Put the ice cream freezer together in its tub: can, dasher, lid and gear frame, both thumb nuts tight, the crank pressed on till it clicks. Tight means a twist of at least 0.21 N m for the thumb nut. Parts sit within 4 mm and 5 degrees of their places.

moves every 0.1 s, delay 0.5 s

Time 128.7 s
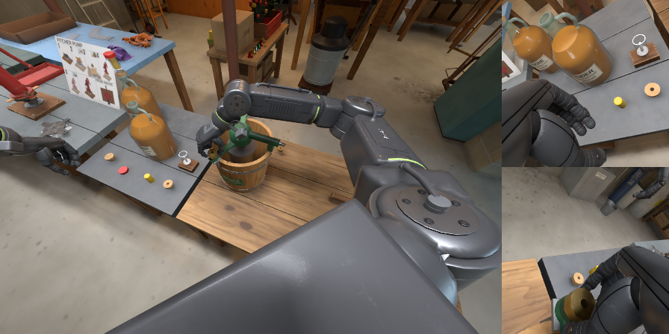C556 R468606336500600499402500480022t509514605i516560605m505538558r491535552l482534547e564570334 L376595317503597477500477403022t513479605i518444606m504443606r489443603l477441592e375538230

Rt511509500i492488497
Rt511508499i493489496
Ri493489496
Rt511508498i493489495
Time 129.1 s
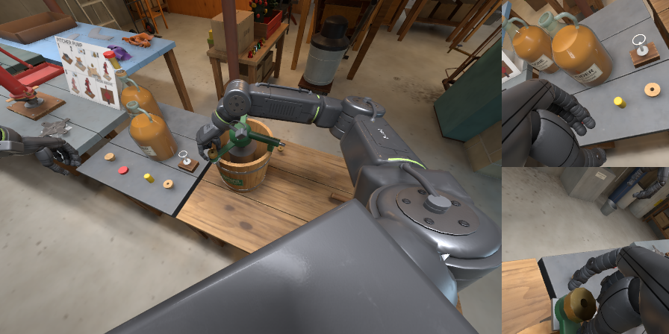C556 R468606336500600499402500480011t497522605i528553605m505538558r491535552l482534547e564570334 L376595317503597477500477403022t513479605i518444606m504443606r489443603l477441592e375538230

Rt512509498
Rt512510497i494489495
Rt512511497i495488496
Ri495488496
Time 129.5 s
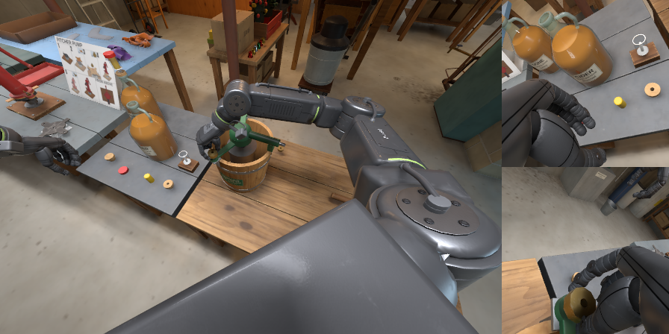C556 R468606336500600499402500480009t501523605i525552606m505538558r491535552l482534547e564570333 L376595317503597477500477403022t513479605i518444606m504443606r489443603l477441592e375538230

Rt510512497
Rt504498500i497501500
Rt502495500i498504500
Rt501494500i499505500
